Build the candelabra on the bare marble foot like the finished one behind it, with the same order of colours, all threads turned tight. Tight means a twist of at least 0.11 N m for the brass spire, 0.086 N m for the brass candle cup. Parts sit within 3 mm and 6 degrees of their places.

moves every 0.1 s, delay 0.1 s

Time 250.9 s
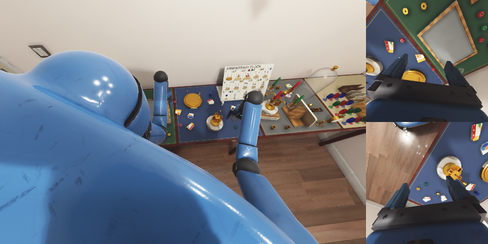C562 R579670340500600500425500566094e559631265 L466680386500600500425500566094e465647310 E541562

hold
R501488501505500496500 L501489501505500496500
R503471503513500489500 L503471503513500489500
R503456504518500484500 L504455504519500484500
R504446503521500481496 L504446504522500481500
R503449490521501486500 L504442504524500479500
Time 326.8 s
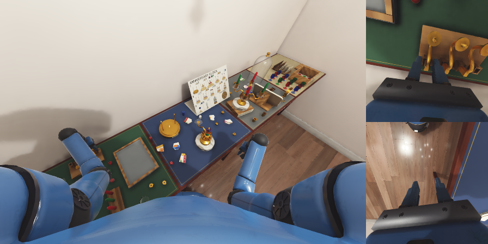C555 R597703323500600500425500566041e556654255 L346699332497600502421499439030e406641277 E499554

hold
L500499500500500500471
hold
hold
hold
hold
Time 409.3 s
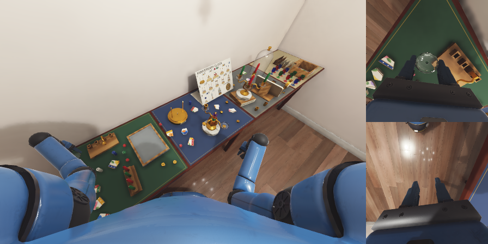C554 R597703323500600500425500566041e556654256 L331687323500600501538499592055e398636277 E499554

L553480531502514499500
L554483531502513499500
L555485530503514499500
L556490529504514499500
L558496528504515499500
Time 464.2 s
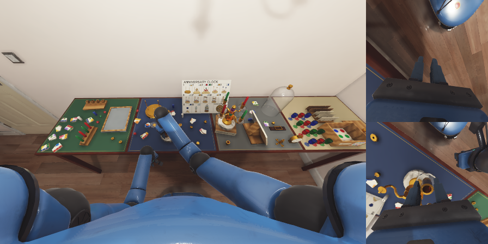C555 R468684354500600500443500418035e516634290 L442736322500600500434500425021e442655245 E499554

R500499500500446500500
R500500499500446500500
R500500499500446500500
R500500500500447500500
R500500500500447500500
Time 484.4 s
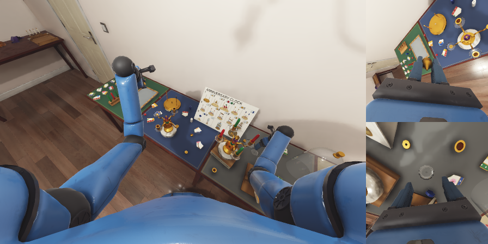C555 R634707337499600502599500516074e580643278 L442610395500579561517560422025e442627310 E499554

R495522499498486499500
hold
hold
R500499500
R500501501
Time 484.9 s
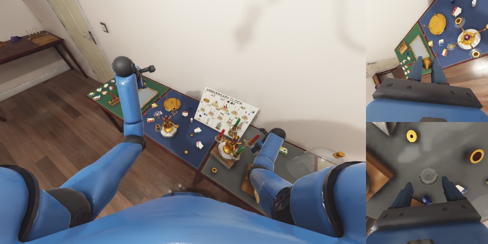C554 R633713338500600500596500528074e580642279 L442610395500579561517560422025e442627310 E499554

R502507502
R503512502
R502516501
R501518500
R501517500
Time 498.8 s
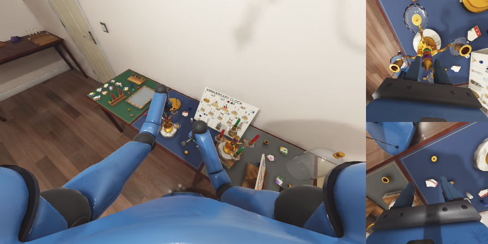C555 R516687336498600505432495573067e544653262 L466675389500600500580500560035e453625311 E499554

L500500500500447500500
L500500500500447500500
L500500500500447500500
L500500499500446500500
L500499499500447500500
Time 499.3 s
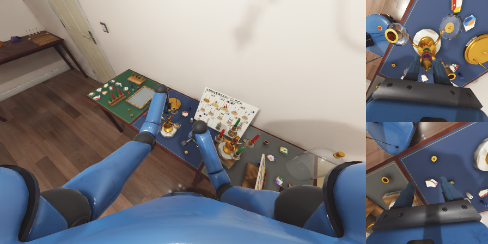C555 R516687336498600505432495573067e544653262 L466675389500600500491500600035e453625311 E499554

L500499500500447500500
L500500500500446500500
L500500500500446500500
L500500500500447500500
L500499500500447500500
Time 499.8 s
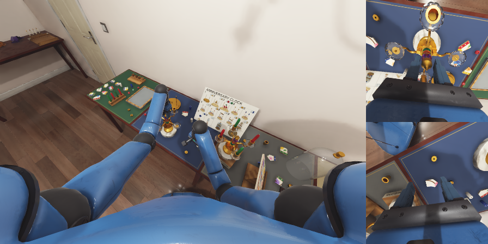C555 R516687336498600505432495573067e544653262 L466675389500600500410500544035e453625311 E499554

L500499499500446500500
L500500500500446500500
L500500500500447500500
L500499500500447500500
L500500499500447500500
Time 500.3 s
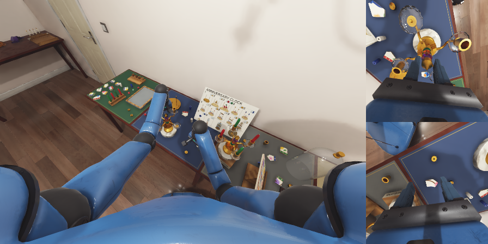C555 R516687336498600505432495573067e544653262 L466675389500600500416500445035e453625311 E499554

L500500499500446500500
L500499500500446500500
L500499500500446500500
L500500500500447500500
L500500500500447500500
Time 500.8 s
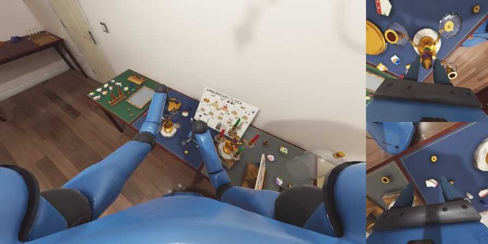C555 R516687336498600505432495573067e544653262 L466675389500600500505500400035e453625311 E499554

L500499500500447500500
L500499500500459500500
L500500500500481500500
L500500499500495500500
hold
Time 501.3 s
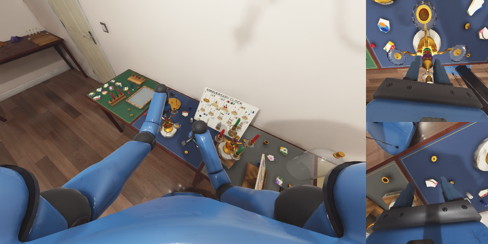C555 R516687336498600505432495573067e544653262 L466675389500600499567499425035e453625311 E499554

L500500500500500500486
hold
hold
hold
hold
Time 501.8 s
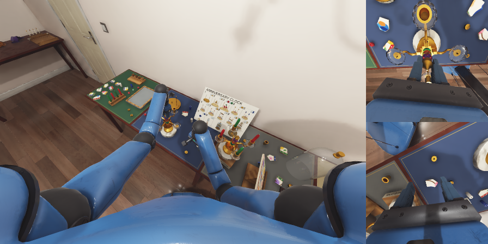C555 R516687336498600505432495573067e544653262 L466675389500600499567499426026e453625311 E499554

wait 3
L500499500501523500500
L500499500501546500500
L500499500500554500500
L500499500500554500500
L500499500500554500500
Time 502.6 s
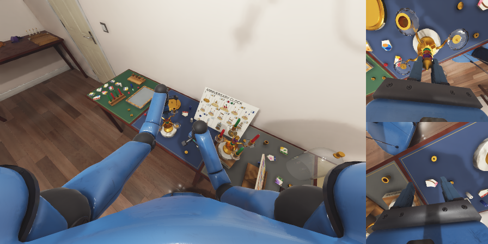C555 R516687336498600505432495573067e544653262 L467675389500600499507499400026e453625311 E499554

L500499500500553500500
L500499500500553500500
L500499500500554499500
L500499500500554499500
L500499500501554500500
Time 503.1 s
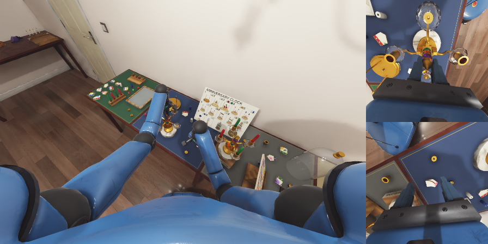C555 R516687336498600505432495573067e544653262 L467675389500600499418500443026e453625311 E499554

L500499500501554500500
L500499500500554499500
L500499500500554499500
L500499500500554500500
L500499500500554500500
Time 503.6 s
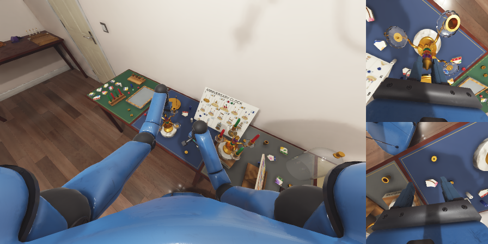C555 R516687336498600505432495573067e544653262 L467675389500600500409500542026e453625311 E499554

L500499500500553500500
L500499500500553499500
L500499500500554499500
L500499500500554500500
L500499500500554500500
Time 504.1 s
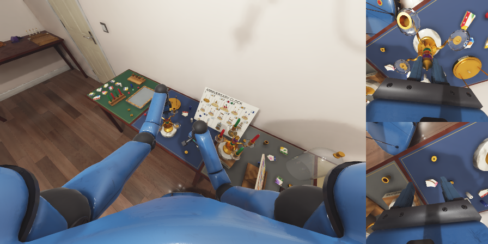C555 R516687336498600505432495573067e544653262 L467676389500600499490501599026e453625311 E499554

L500499500500554500500
L500499500500554499500
L500499500500554499500
L500499500501553500500
L500499500501553500500
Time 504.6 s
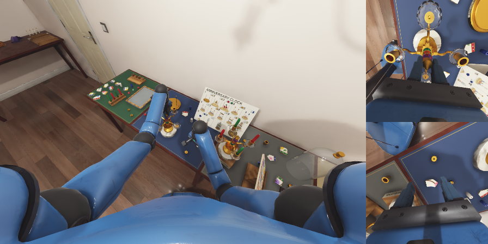C555 R516687336498600505432495573067e544653262 L467676389500600499581500559026e453625311 E499554

L500499500500550499500
L500499500500531499500
L500499500500511500500
hold
hold
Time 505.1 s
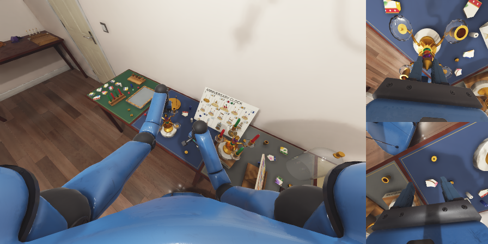C555 R516687336498600505432495573067e544653262 L467676389500600499600500504026e453625311 E499554

L500499500501500500510
hold
hold
hold
L500500499500496500500
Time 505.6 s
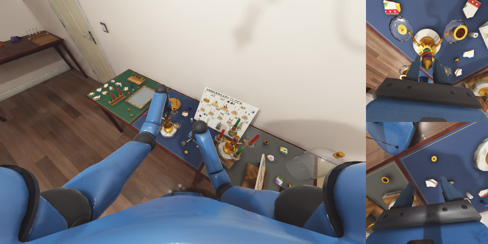C555 R516687336498600505432495573067e544653262 L467675389500600500600500504036e453625311 E499554

L500501500499476500500
L500501500499456500500
L500500500500448500500
L500499499500447500500
L500499499500446500500
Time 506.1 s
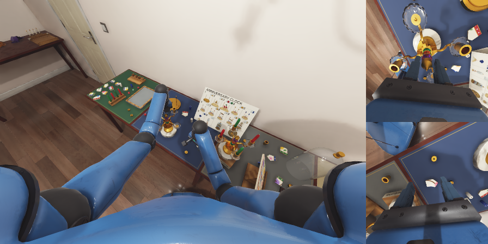C555 R516687336498600505432495573067e544653262 L467676389500600500576500565036e453625311 E499554

L499500500500446500500
L500500500500446501500
L500500500500447501500
L500499500500447500500
L500499499500446500500
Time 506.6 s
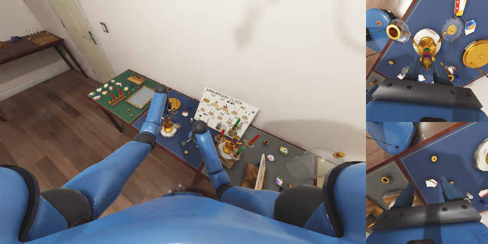C555 R516687336498600505432495573067e544653262 L467676389500600500483500599036e453625311 E499554

L500500499500446500500
L500500500500446500500
L500500500500446500500
L500500500500446500500
L500500500500446500500
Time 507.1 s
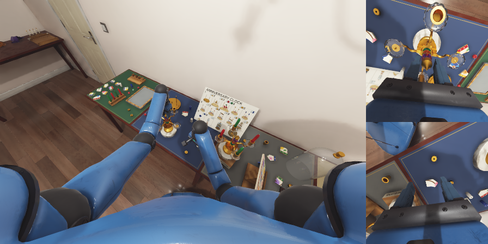C555 R516687336498600505432495573067e544653262 L467676389500600500406500535036e453625311 E499554

L500499500500447500500
L500499499500446500500
L500499499500446500500
L500500500500447500500
L500500500500446500500
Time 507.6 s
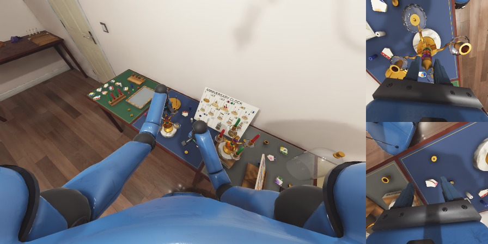C555 R516687336498600505432495573067e544653262 L467675389500600500422500437036e453625311 E499554

L500500500500446500500
L500500500500447500500
L500499500500447500500
L500499500500446500500
L500499500500446500500
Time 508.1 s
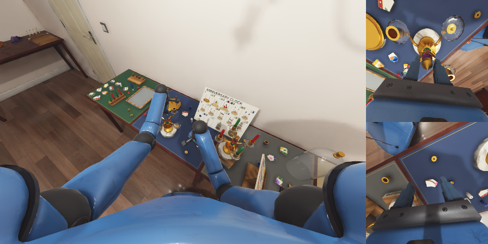C555 R516687336498600505432495573067e544653262 L467676389500600499514499401036e453625311 E499554

L500500499500450500500
L500500499500469500500
L500500500
hold
L500499500500500500486
